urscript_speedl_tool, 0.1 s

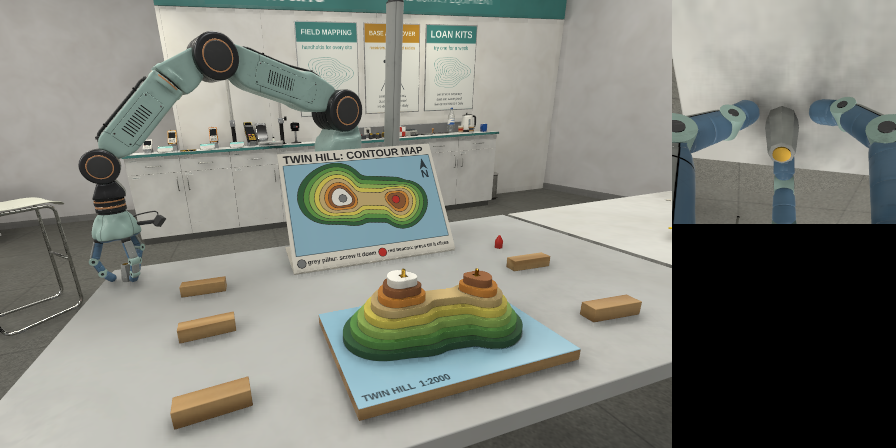R -511 309 724, -1 100 0, -10 -1 -100, 44, tips 0 -30 146, 26 15 146, -26 15 146. Base. Camera 1128, -1 28 96, 100 5 0

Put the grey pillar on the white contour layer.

speedl(in_tool([0.000, 0.000, 0.000, 0.00, 0.00, 0.00]), a=5)
rq_move(180)
set_thumb([0.000, 0.025, 0.000])
set_index([-0.021, -0.007, 0.001])
set_middle([0.018, -0.009, 0.001])
set_base([0.000, 0.000, 0.00])
